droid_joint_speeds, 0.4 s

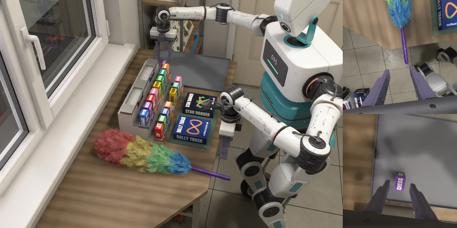R joints 60 67 -52 67 -104 95 -67, 473 -557 103, 0 0 -100, -89 45 0, 50. L joints 99 54 -89 117 98 -94 37, 397 222 197, 0 0 -100, -45 -89 0, 50. Torso joints 353. Base. Camera 784 1121 1255, -15 -72 -67, -98 21 -1

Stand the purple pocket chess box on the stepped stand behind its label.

[-0.11, -0.03, -0.02, -0.04, 0.00, -0.13, -0.01, 0.73, 0.00, 0.00, 0.00, 0.00, 0.00, 0.00, 0.00, 0.61, 0.000, 0.000, 0.000, 0.000]
